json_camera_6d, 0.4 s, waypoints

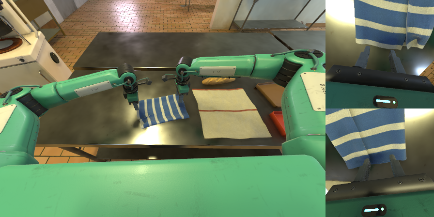R 99 -68 683, -1 59 81, -17 -80 58, 47. L -151 -23 650, 1 58 81, 19 80 -58, 46. Base. Camera 587, 0 -57 -82
{"right": {"position": [0.099, -0.068, 0.683], "rotation": [-0.985, 0.137, -0.108, -0.174, -0.799, 0.576], "gripper": 0.047}, "left": {"position": [-0.151, -0.023, 0.650], "rotation": [0.983, -0.155, 0.101, 0.185, 0.797, -0.575], "gripper": 0.046}, "base": [0.000, 0.000, 0.000]}

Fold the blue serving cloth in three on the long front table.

{"right": {"position": [0.095, -0.112, 0.733], "rotation": [-0.976, 0.174, -0.134, -0.220, -0.790, 0.572], "gripper": 0.047}, "left": {"position": [-0.149, -0.064, 0.698], "rotation": [0.972, -0.197, 0.130, 0.236, 0.790, -0.566], "gripper": 0.046}, "base": [0.000, 0.000, 0.000]}
